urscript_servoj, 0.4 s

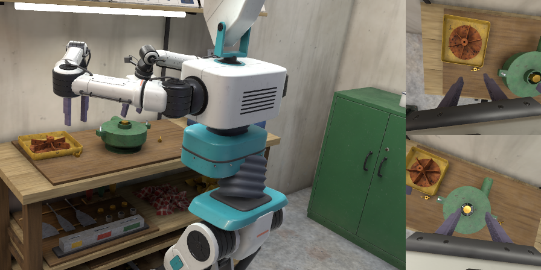R joints 86 9 -79 85 -111 94 67, 529 18 166, 30 2 -95, 11 -99 2, 72. L joints 90 41 -83 79 -91 96 48, 545 258 161, 1 0 -100, 17 -99 0, 62. Torso joints 316. Base. Camera -802 1047 708, 63 -70 -34, -71 -70 12
servoj([1.5027, 0.1510, -1.3822, 1.4829, -1.9456, 1.6435, 1.1664]) # right
rq_move(111) # right
servoj([1.5787, 0.7072, -1.4573, 1.3796, -1.5895, 1.6837, 0.8387]) # left
rq_move(132) # left
set_torso([0.316])
set_base([0.000, 0.000, 0.0000])

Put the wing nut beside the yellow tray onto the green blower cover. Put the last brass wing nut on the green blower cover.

servoj([1.4816, 0.3951, -1.3587, 1.5269, -1.7472, 1.6916, 0.6248]) # right
rq_move(125) # right
servoj([1.5483, 0.6961, -1.4672, 1.3937, -1.6059, 1.6514, 0.8621]) # left
set_base([0.000, 0.000, 0.0001])
